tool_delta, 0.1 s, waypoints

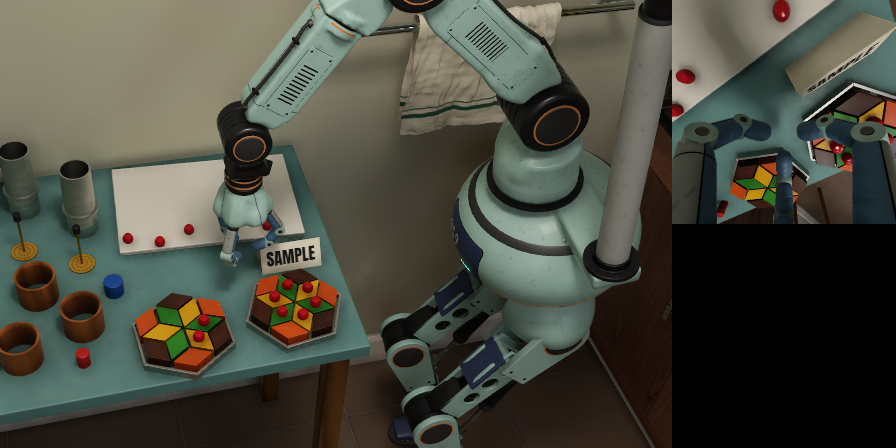R -69 1177 1114, -1 100 -1, 65 0 -76, 31, tips 0 -23 133, 20 11 133, -20 12 133. Base. Camera 1248, 5 70 71, 100 -8 0

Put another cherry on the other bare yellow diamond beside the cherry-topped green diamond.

R563463501500501501501t500499500i500500500m499499500 B499500500
